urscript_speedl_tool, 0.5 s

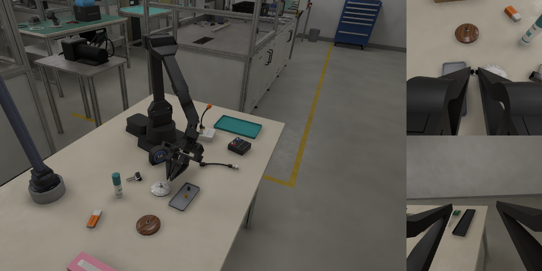R -589 396 29, 98 9 -15, -16 10 -98, 66. L -79 593 661, -33 75 -58, -83 7 56, 11. Camera 667, 2 54 84, 100 -5 0

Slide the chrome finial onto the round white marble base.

speedl(in_tool([0.000, 0.000, 0.000, 0.00, 0.00, 0.00]), a=5) # right
rq_move(0) # right
speedl(in_tool([-0.024, 0.113, -0.020, -0.23, -0.05, 0.10]), a=5) # left
rq_move(232) # left
